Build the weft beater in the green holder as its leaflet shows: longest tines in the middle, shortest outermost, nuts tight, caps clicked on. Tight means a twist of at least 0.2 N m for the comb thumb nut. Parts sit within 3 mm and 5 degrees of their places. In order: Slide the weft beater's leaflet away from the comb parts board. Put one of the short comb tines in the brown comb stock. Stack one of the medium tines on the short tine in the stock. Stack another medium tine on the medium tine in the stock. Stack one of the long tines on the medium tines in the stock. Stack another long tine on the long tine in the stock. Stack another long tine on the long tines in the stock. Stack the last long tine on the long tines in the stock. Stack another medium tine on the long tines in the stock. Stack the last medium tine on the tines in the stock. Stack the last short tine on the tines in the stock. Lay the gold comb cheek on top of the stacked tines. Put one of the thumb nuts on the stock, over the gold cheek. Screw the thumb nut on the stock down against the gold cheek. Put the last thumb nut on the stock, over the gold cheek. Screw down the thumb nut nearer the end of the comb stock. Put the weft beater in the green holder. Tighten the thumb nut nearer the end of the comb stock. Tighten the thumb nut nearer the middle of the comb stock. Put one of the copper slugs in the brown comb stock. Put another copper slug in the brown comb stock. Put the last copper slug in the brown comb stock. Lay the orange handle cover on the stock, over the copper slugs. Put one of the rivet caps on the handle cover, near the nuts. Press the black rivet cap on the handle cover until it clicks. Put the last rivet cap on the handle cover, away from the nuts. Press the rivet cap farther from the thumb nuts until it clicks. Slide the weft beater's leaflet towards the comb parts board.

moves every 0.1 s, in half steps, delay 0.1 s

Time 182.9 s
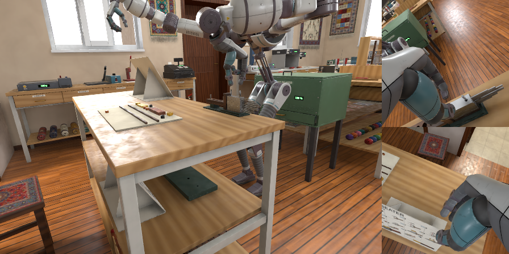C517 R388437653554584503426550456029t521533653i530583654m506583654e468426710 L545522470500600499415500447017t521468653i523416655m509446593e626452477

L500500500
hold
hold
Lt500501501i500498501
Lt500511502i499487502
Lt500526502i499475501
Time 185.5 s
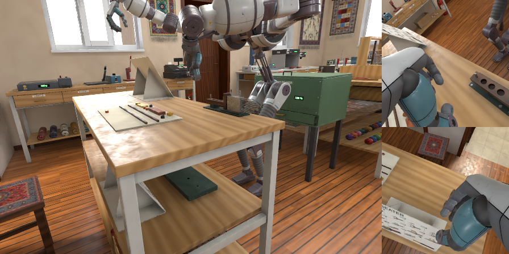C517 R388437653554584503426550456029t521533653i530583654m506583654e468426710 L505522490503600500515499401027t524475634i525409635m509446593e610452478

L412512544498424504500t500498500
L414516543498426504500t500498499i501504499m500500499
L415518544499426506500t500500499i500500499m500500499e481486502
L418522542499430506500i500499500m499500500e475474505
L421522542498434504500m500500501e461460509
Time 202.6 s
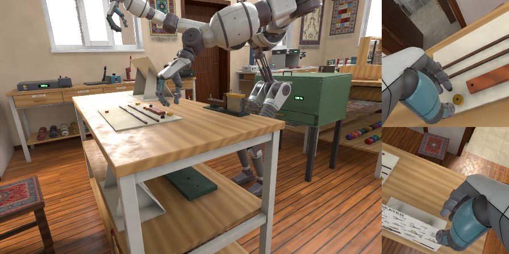C517 R388437653554584503426550456029t521533653i530583654m506583654e468426710 L478538465501600500578500563029t521467653i533417655m509417654e609449478

L494522505500478500500
L495520507500480500500
L497520505500486500500
L500520503500492500500
L500520500
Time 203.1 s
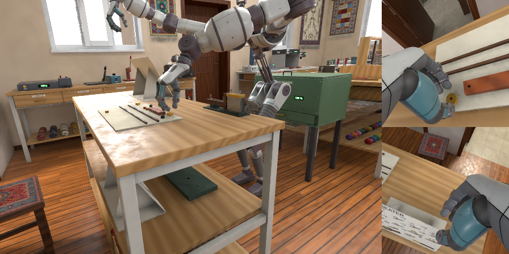C517 R388437653554584503426550456029t521533653i530583654m506583654e468426710 L477544467500600501566500575029t521467653i533417655m509417654e604450479

L500520500
L500520500
L500518500
L500512500
hold
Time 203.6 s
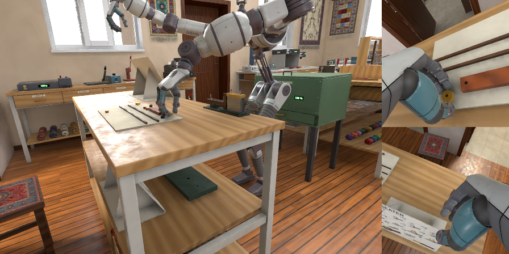C517 R388437653554584503426550456029t521533653i530583654m506583654e468426710 L477548467500600500565500576029t521467653i533417655m509417654e603452479

hold
Lt500498500i500502500m500502500
Lt500495500i500505500m500504500
Lm500505500
Lt500496500i500505500m500505500
Lt500497500i500505500m500505500
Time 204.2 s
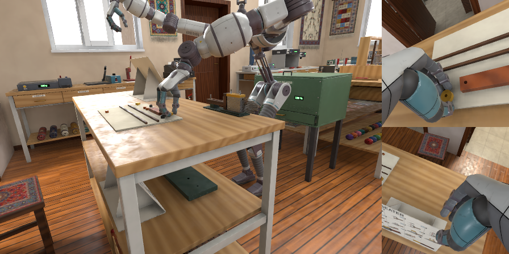C517 R388437653554584503426550456029t521533653i530583654m506583654e468426710 L477549466500600500565500576022t521463653i533420655m509421654e602453479

Lt500499499i500502499m500500499
Lt501493498i499504498m500501498
Lt502488497i499505498m500503498
L500502500t501488497i499506498m500504499
Li499507498m500505499
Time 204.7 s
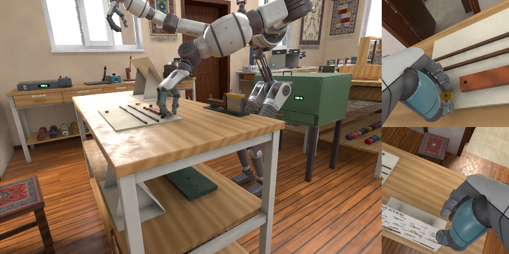C517 R388437653554584503426550456029t521533653i530583654m506583654e468426710 L477549467500600500565500576017t521461652i534422654m509424653e602453479

Lt501489497
hold
Li499508498
L500498500
L500482500
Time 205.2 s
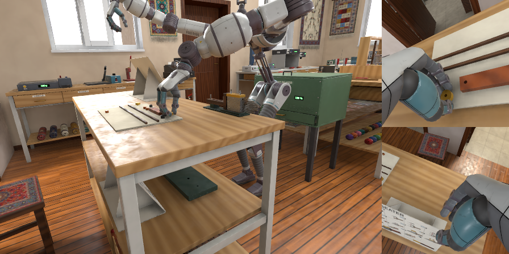C517 R388437653554584503426550456029t521533653i530583654m506583654e468426710 L477549466500600500565500576016t521460652i534422654m509424654e602453479

L503464500
L514446501500502500500e523474497
L529438504500506500500
L553434508500508500500
L576438510500510500500
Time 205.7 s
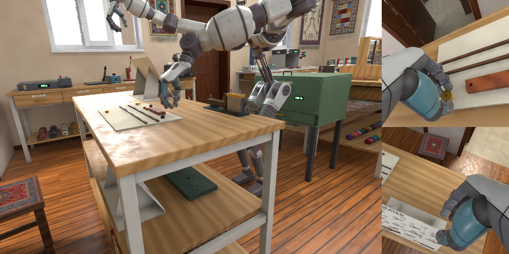C517 R388437653554584503426550456029t521533653i530583654m506583654e468426710 L480540467500600500567500575016t521460652i534423654m509425654e608449479

L589438510500512500500
L595442512502514499500e612496498
L602450514502514499500e619500503
L606460516502514499500
L611474515502516499500
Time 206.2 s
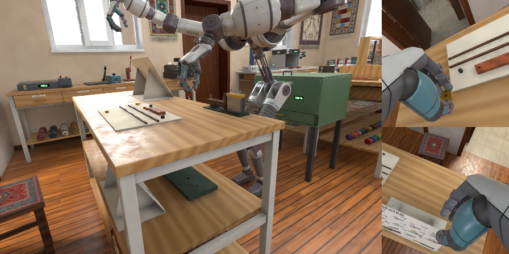C517 R388437653554584503426550456029t521533653i530583654m506583654e468426710 L502525470500600500574501567016t521460652i534423654m509425654e636447478

L612482514502516499500
L614490515502516499500
L611494515502516499500
L600502514502514499500t503488497m499505498
L580508512502510499500e580532537
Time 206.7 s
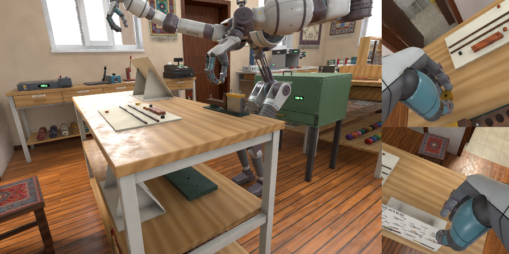C517 R388437653554584503426550456029t521533653i530583654m506583654e468426710 L531520474500600499583501556016t521460652i534423654m509425654e668456485

L549518506502506499500e549524525
L523522502502504499500
L506516501
hold
hold
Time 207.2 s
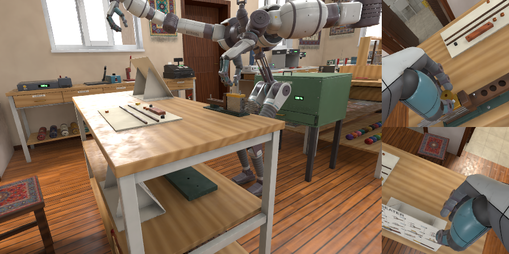C517 R388437653554584503426550456029t521533653i530583654m506583654e468426710 L543523476500600500586500551016t522460653i534423654m508426653e681461490

L502500499
hold
hold
hold
hold
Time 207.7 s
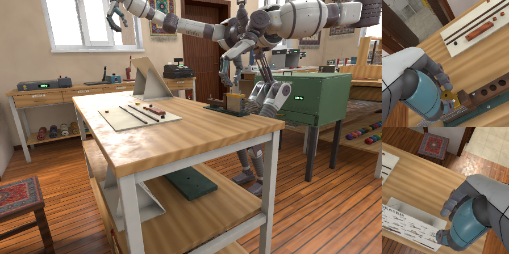C517 R388437653554584503426550456029t521533653i530583654m506583654e468426710 L543524476500600500586500551016t522460653i534423654m508426653e680461490

L500500500
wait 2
L500502500t501489497
L500506497
L500508497
L500510500
L500510500
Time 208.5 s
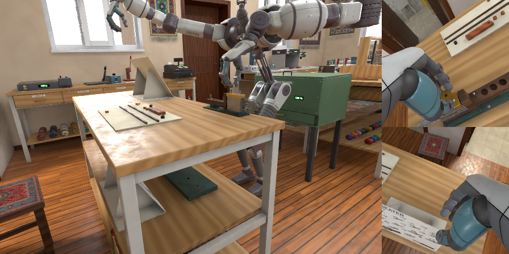C517 R388437653554584503426550456029t521533653i530583654m506583654e468426710 L543525475500600500586500551016t522460653i534423654m508426653e680461490

L500510500
L500510500
L500510500
L500512500
L500512500
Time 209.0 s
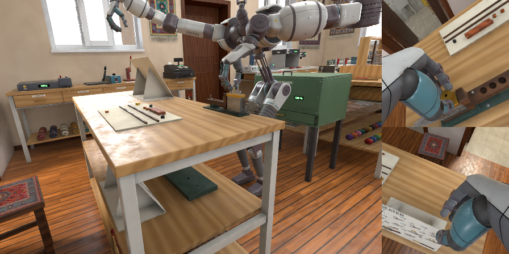C517 R388437653554584503426550456029t521533653i530583654m506583654e468426710 L543527475500600500586500551016t522460653i534423654m508426653e680461490

L500512500
L500510500
L500508500
hold
L500500500
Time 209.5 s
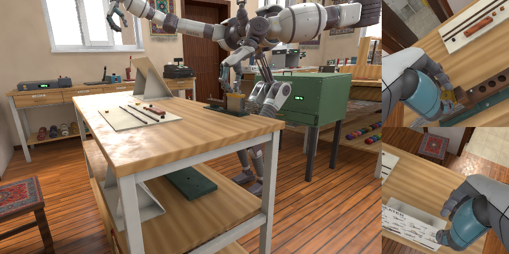C517 R388437653554584503426550456029t521533653i530583654m506583654e468426710 L543530475500600500586500551015t522460653i534423654m508426653e680461490

hold
hold
hold
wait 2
L502500499500510500500t500489497i498508498m501503499
L502500499499520498500
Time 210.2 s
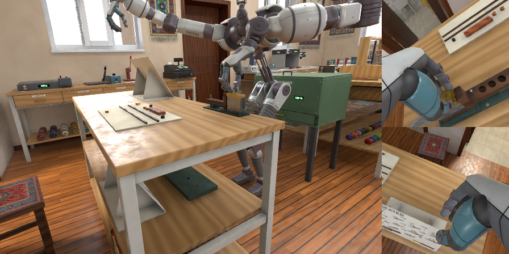C517 R388437653554584503426550456029t521533653i530583654m506583654e468426710 L543530475500600500586500551015t522460653i534423654m508426653e680461490

L502500499502532499500
L502500499502540499500t500491498m500503499
L502500499500542500500i499508498
L502502499500542500500
L503502500500544500500m500503499
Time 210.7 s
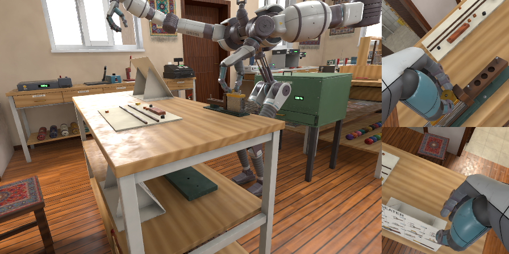C517 R388437653554584503426550456029t521533653i530583654m506583654e468426710 L543530475501600499598499522016t521460653i534422655m509425654e681460490

L502502499502544499500
L502502499502544499500
L502502499503544500500
L502502499503542500500
L502502499502542499500
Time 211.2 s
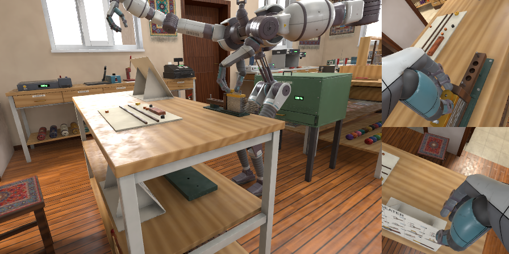C517 R388437653554584503426550456029t521533653i530583654m506583654e468426710 L543530475500600500599500487016t521460653i534422655m509425654e678459489

L502502499500536497500
L502502499500528500500
L502502499500516500500
hold
hold
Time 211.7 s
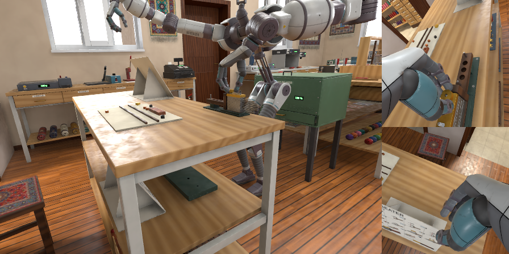C517 R388437653554584503426550456029t521533653i530583654m506583654e468426710 L542530475500600500591500460016t521460653i534422655m509425654e673458486

hold
L500500500500500500500
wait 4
L500500500
hold
hold
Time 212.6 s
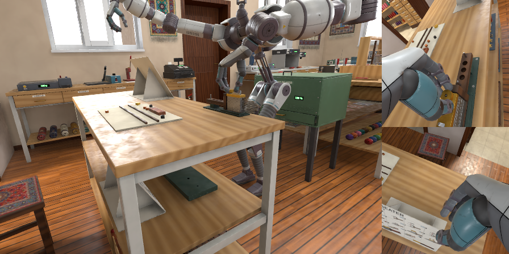C517 R388437653554584503426550456029t521533653i530583654m506583654e468426710 L542530475500600500591500459016t521460653i534422655m509425654e672458486

Lt501492498i498507498
Lt501496499i499503499m500501499
Lt500501500i501500500m500499500
Li500499500
Lm500499500
Lt500501500i500499500m500499500
Lt500502500i500499500m500498500
Lt500506500i500495500m500494500
Li499495499m500493500
Li499497499
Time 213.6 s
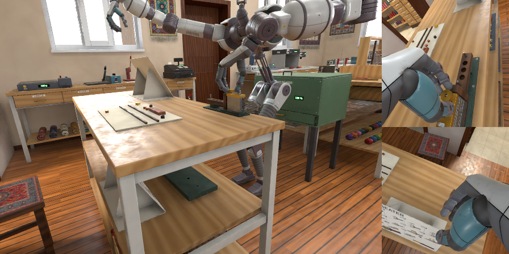C517 R388437653554584503426550456029t521533653i530583654m506583654e468426710 L542530475500600500591500460027t521465653i534417655m509419654e672458486

Lm500498501
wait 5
L498498501
hold
hold
hold
L504504502t500498500i500501500m500503499
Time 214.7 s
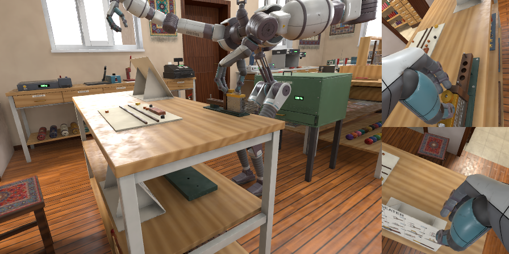C517 R388437653554584503426550456029t521533653i530583654m506583654e468426710 L542529475500600500591500460031t521467653i533416654m509416655e672457486

L507506502t500496500i500503500m500506499
L506504501502502499500t500496500i500503500m500505500
Lt500496500i500504500m500501500
L500502500500504500500t500497500i500504500m500499500
Lt500497500i500504500
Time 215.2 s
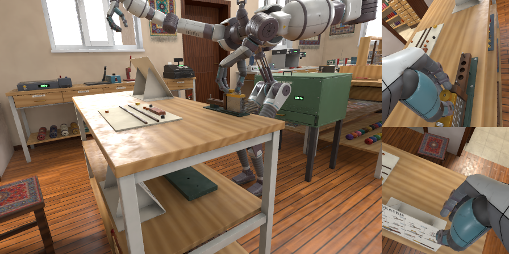C517 R388437653554584503426550456029t521533653i530583654m506583654e468426710 L543530475501600500591500459023t521463653i533420654m509419655e672458486

L500500500500504500500t500501500i500499500m500501500
L502500499500508500500t500497499i500500499m500504499
L502500499500530500500t501493498i499502499m500506498
L502500499502556499500t501491498i499504499m500506498
L499502498502582499500t500495499m500505499
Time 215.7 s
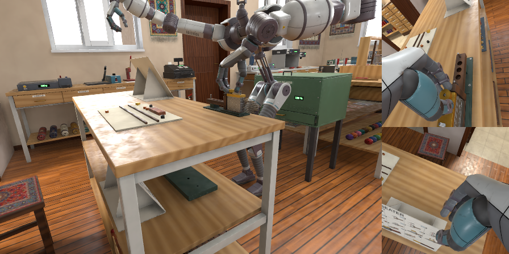C517 R388437653554584503426550456029t521533653i530583654m506583654e468426710 L543530475500600500583500445018t522459652i533421654m509420654e670457485

L499502498502600499500t500493498i500504499m500506498
L499502498500610497500e384478469
L499502498500610497500
L499500498500598497500
L499500498500578497500e416486489
